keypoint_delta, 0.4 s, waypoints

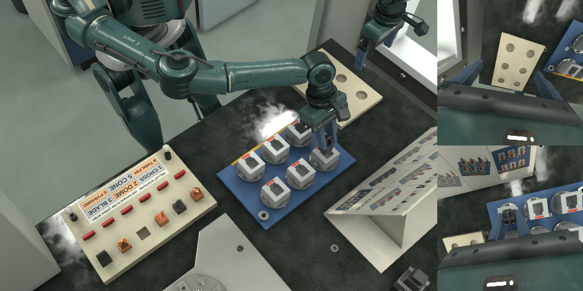R 244 954 609, 22 93 -29, -79 -1 -61, 24. L 385 901 846, 0 100 0, -76 0 -65, 110. Base. Camera 1085, -2 85 53, 100 2 0

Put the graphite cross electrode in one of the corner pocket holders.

R504509500482500486519501514 L500500500499500500499500499 B500500500
